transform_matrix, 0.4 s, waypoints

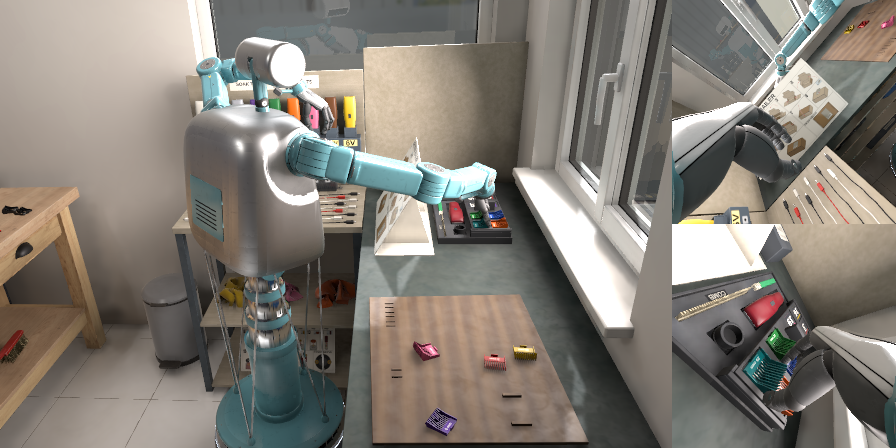R 677 -328 75, 22 -21 -95, 71 71 1, 33, tips 15 14 124, 15 80 126, 6 43 71. L 372 160 353, 0 0 -100, -58 82 0, 30, tips 15 -24 125, 21 -69 125, 4 -69 125. Base. Camera -740 -1295 878, 56 70 -44, 76 -64 -5
right matrix: -0.672 0.708 0.217 0.677 0.678 0.706 -0.206 -0.328 -0.299 0.009 -0.954 0.075; gripper: 0.033; thumb: 0.015 0.014 0.124; index: 0.015 0.080 0.126; middle: 0.006 0.043 0.071
left matrix: -0.816 -0.578 0.002 0.372 -0.578 0.816 -0.002 0.160 -0.001 -0.003 -1.000 0.353; gripper: 0.030; thumb: 0.015 -0.024 0.125; index: 0.021 -0.069 0.125; middle: 0.004 -0.069 0.125
base: 0.000 0.000 0.000

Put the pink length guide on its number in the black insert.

right matrix: -0.672 0.708 0.217 0.677 0.678 0.706 -0.206 -0.327 -0.299 0.009 -0.954 0.083; gripper: 0.032; index: 0.015 0.079 0.126; middle: 0.006 0.043 0.073
